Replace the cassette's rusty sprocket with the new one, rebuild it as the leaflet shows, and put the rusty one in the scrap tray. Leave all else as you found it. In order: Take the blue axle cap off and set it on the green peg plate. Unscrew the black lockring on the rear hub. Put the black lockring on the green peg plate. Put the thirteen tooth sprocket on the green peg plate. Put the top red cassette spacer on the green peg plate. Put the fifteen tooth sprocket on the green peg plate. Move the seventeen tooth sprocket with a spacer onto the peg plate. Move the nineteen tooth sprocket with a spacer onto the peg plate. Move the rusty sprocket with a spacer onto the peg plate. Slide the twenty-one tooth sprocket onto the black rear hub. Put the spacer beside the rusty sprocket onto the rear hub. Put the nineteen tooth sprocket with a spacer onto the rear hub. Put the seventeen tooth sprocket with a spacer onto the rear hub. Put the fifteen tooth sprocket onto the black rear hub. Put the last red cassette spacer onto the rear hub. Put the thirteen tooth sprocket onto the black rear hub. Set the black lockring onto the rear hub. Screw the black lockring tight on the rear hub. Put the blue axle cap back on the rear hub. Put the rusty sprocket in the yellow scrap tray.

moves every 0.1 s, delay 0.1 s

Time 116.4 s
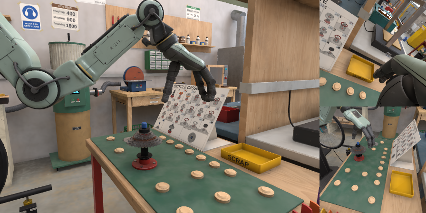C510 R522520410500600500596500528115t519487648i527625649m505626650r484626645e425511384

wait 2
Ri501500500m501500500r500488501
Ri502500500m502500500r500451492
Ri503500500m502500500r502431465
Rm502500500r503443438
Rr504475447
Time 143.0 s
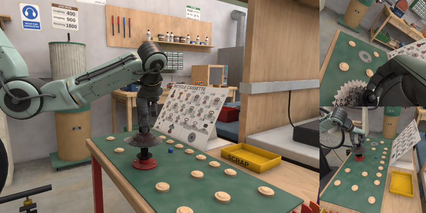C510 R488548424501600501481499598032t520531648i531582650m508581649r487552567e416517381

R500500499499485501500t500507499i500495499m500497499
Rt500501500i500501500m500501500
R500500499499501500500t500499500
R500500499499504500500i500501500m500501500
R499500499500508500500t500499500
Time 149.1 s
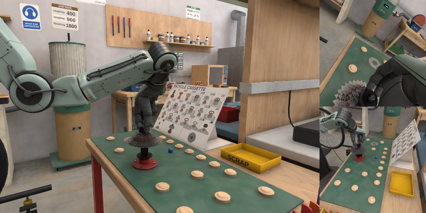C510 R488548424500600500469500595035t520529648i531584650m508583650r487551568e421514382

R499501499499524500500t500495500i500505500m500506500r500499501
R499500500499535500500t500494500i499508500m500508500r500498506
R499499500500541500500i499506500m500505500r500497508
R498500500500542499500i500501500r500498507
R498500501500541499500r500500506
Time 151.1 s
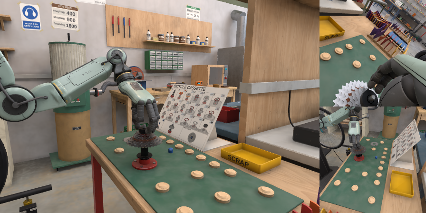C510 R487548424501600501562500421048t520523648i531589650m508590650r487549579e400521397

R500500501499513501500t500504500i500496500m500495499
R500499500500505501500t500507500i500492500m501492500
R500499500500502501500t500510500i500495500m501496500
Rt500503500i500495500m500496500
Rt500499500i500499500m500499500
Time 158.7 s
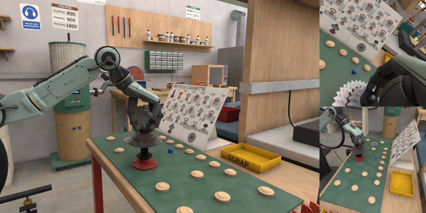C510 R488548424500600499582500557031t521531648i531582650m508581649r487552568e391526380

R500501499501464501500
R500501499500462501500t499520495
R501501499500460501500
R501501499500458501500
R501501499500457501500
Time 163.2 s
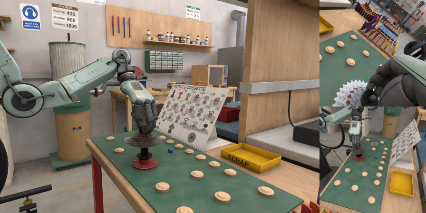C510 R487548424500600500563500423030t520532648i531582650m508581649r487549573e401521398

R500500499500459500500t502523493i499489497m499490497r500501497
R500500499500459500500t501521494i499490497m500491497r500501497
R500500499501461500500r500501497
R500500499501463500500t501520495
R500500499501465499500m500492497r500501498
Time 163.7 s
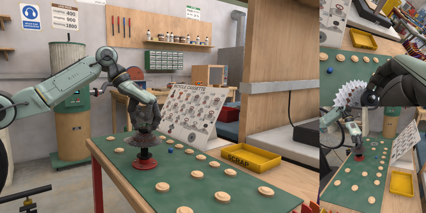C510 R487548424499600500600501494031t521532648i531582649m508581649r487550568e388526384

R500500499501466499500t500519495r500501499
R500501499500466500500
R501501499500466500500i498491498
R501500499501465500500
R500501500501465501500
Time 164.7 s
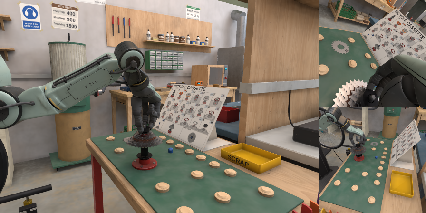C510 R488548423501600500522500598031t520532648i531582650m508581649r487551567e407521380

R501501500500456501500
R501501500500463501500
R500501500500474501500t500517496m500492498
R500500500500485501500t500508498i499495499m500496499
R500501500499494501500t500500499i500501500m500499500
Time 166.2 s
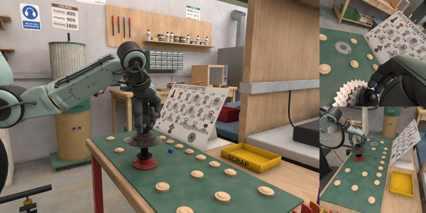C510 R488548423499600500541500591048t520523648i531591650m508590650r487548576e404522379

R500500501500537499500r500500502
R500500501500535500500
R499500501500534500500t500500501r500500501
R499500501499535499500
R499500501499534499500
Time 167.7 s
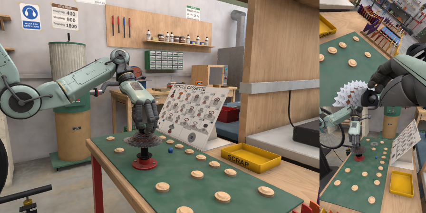C510 R487548424501600500556500417048t520523649i531590650m508590650r487549580e401520398

R500500500500506501500t500506500i500492500m500493500
Rt500506500i500495500
Rt500505500i500495500m500496500
Rt500502500i500499500
Rt501512497i499494498m500495498r500500498
Rt502522493i499489497m500490496r500500496
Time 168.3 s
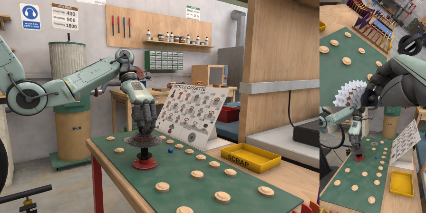C510 R487548424500600500551500414035t520529649i531583650m508583650r487549580e403519400

R500500500500495500500t502523493i499489497m500490496
R500499500500487500500t501520494m500490497r500500496
R500499499500475500500t501518496m500491498r500500497
R500499499500464500500t501517496r500500497
R500499499500459499500t501517496i499491499m500492498r500501497
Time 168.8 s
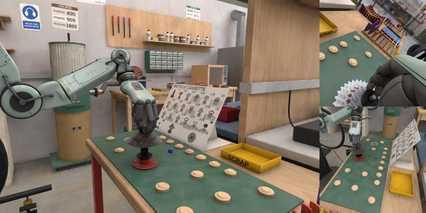C510 R487548424499600500573500432032t520531648i531582649m508582649r487549574e396523393

R500500499501459499500t501517496r500501497
R500500499501461500500r500501497
R500500499500463500500t501516496i498492498r500501497
R500500499500465499500t501515496m500493498
R500500499501466500500t501514497i499493498m500494498r500501498
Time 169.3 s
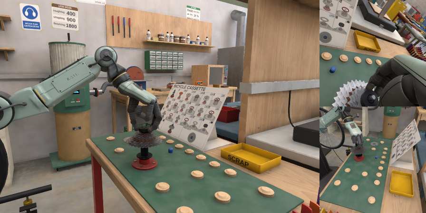C510 R487548424500600499600500501032t520531649i531581650m508582650r487550569e387527383

R500500499501466500500
R500500499501466500500
R500500499501466501500
R500500499500465501500
R500500499500463500500
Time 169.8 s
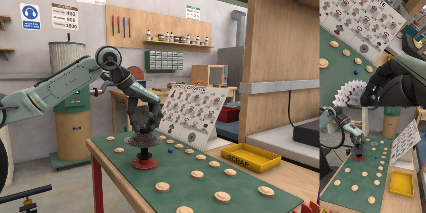C510 R488548423500600500583500556032t520531649i531582650m508582650r487551567e390526380

R500501500501462501500
R501501500500461501500
R501500499500458501500
R501500500500456501500
R501501500500457502500
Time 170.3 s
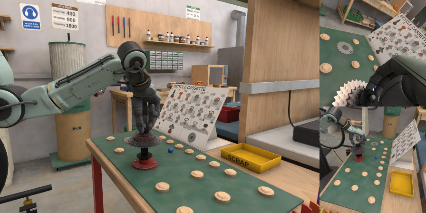C510 R488548423501600500513500599032t520531649i531582650m508582650r487551567e411519380

R500500500500464502500
R500500500500474501500
R500500500499485501500t500506499i499496499m500497499
R500500499499494501500t500499500i500501500m500500501
R500500499500500500500m500501500
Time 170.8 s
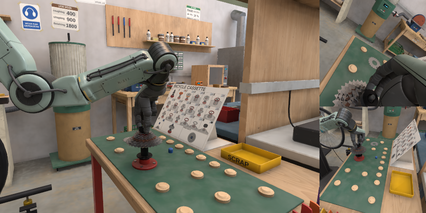C510 R488548424500600500463500593033t520531649i531582650m508582650r487551567e423513383

R500500499500504500500
R500501499500509500500t500499500i500501500m500501499
R499501500500514500500t500498500m500501500
R499500500500523500500t500494500i500505500m500505500r500499501
R499500500500534500500t500494500i499506500m500507500r500498506
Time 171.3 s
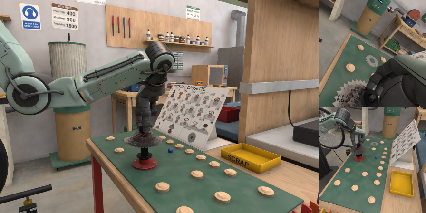C510 R488548423500600500480500598037t520528649i532585650m508584650r487551567e417516381

R499500500500541500500i499504500m500505500r500498509
R499500500500543500500t499498500m500501500r500499509
R499500500500541499500
R499500500500539499500r500500503
R499500501500537499500
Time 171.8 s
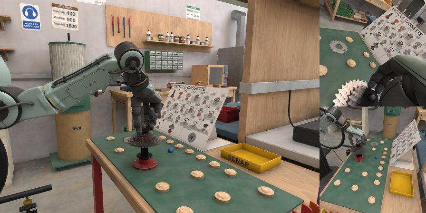C510 R488548423499600500548500588048t520523649i531590650m508590650r487549578e400524379

R499500501500536499500r500500501
R499500501499535499500
R499500501499534500500r500500501
R500500501500533499500
R500500501500534499500
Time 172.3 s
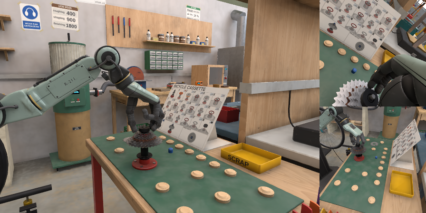C510 R487548423499600500593501537048t519523649i531590650m508590650r487549579e388527381

R500500501499535500500
R500500502499536500500
R500500502499537500500
R500500502499538501500
R500500501499539501500
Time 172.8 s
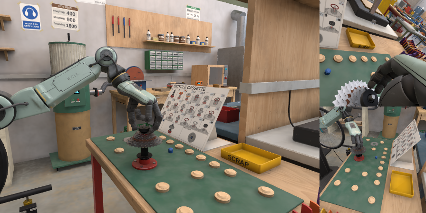C510 R487548424500600501595500469048t519523649i531590650m508590650r487549580e390526387

R500500501499541501500
R500500501499535501500
R500499502499524501500t500501500i500499500
R500499501499513501500t500505500i500495500m500496500
R500500500500506501500t500508500i500492500m500493500
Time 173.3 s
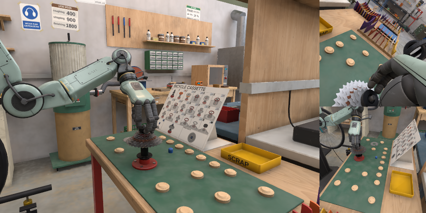C510 R487548424500600500554500416047t519523649i531589650m508589650r487549580e403520399

Rt500510500i500494500m500490500
Rt500504500i500494500m500495500
Rt500500499i500498500m501500500
Rt501507498i500495499m500498499r500500498
Rt501514497i499493498m500495498r500500496
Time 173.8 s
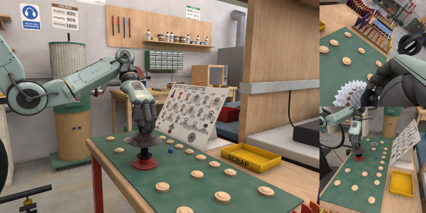C510 R487548424500600500551501414034t520529648i531583651m508583650r487549579e403519400

R500500500500492500500t501517496i499491497m499493497
R500500500500480500500r500500496
R499500499500470500500t501516496i499490498m500493498r500500497
R499499499500463499500r500500497
R500500499500460499500r500501497
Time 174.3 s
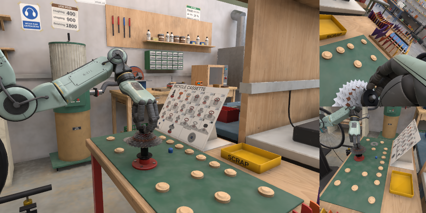C510 R487548424499600500582500443032t520531648i531582650m508582649r487549573e395524392

R500500499500460500500
R500500499501462500500r500501497
R500500499501464499500
R500500499501465499500r500501497
R500500499501465500500
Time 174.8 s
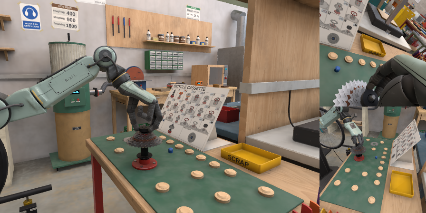C510 R487548424500600500599500512032t520531648i531582650m508581649r487550569e387527382

R500500499500466500500
R500500499500466500500
R500500499501466501500
R500500499501465501500
R500500499500463501500
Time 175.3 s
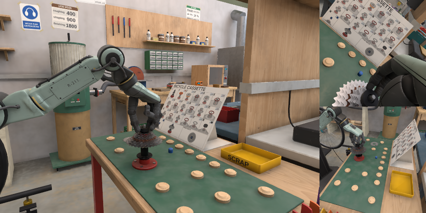C510 R488548423500600500571500571032t520531648i531582650m508581649r487551568e393526380

R501500500500461501500
R501501500500459501500
R501501499500458501500
R500500499500461501500
R500500500500467501500
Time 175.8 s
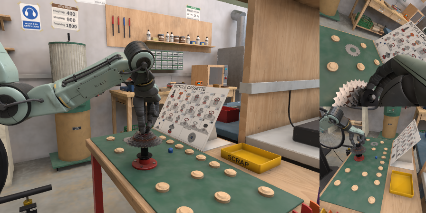C510 R488548423501600500502500600032t520531648i531582650m508582649r487551568e412519380

R500500500500478502500
R500500500500491502500
R500500500500498501500
hold
R500500500500500500500
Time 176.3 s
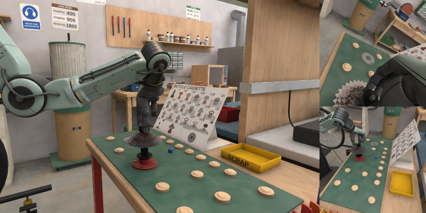C510 R488548423500600500481500598032t519531648i531582650m508581649r487551568e418516381

R500499500
R500498500
R500497500
R500496500
hold
R500499500
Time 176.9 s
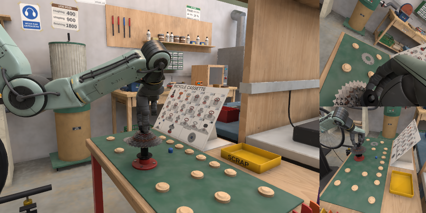C510 R488547423500600500481500598032t519531648i531582650m508581649r487551568e418516381

hold
hold
R500492500
R500484499t502516496r499501499
R502480498
R506480497500501500500
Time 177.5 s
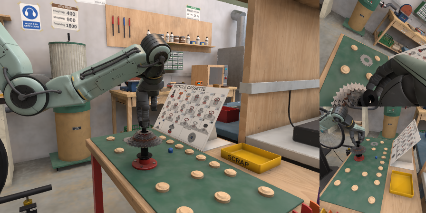C510 R488541423500600500481500598032t520531648i531582650m508581649r486552567e420515381

R516486493500505500500
R526495488500510500500
R534505482500513501500
R539514480500515500500
R538525481500517499500
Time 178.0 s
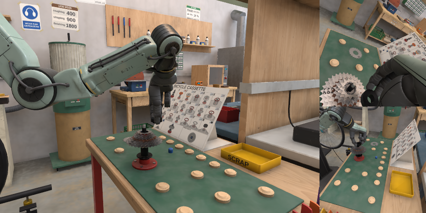C510 R504541416499600500501500600032t520531648i531582650m508581649r486552567e428510378

R532535484500518499500
R521544489499518499500
R512548494499517499500
R505548497500516498500
R501544499500515498500
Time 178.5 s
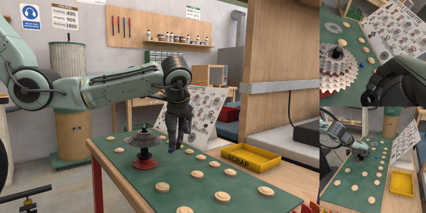C510 R515564410499600500533500594032t520531648i531582650m508581649r486552567e425512376

R499537500500512498500
R499528500500509499500
R499519500500506499500
R499513500499503499500
R499509501
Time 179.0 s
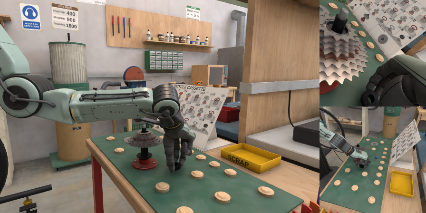C510 R515578410499600500547500588032t520531648i531582650m508581649r486552567e419515376

R499507501
hold
hold
R500502500
hold
R500500500
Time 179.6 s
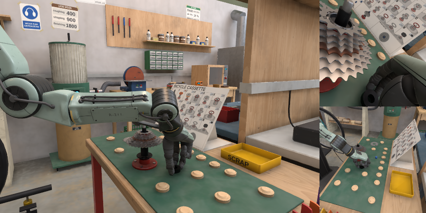C510 R514579410500600500547500588032t520531648i531582650m508581649r486552567e419515376

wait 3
R500500500
Rt502515497i498489497
hold
hold
Ri498490497
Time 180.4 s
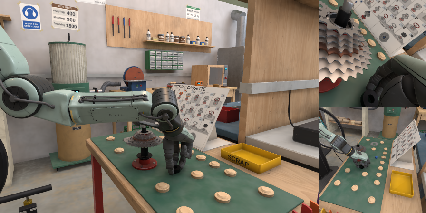C510 R514579410500600500547500588032t520531649i531582650m508581649r486552567e419515376

R500501500t501508498i499495499m500497499
R500502500t500500499i501500500m500501500
Rt500499500i500501500
Ri500501500m500501500
Rt500499500i500501500m500501500
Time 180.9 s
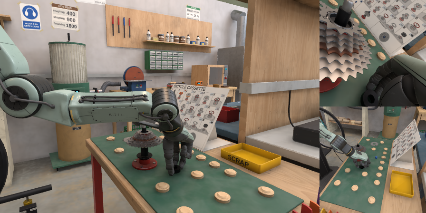C510 R514580410500600500547500588035t520528649i531583650m508582649r486552567e419515376

R499500500t500499500i500502500m500502500
R499495500t500495500i500506500m500505500r500499501
R500489500t500492500i499510500m500509500r500498506
R501482500i499507500m500507500r501497508
R500480500i500502500r501498508
R500483500t499499500r500499506
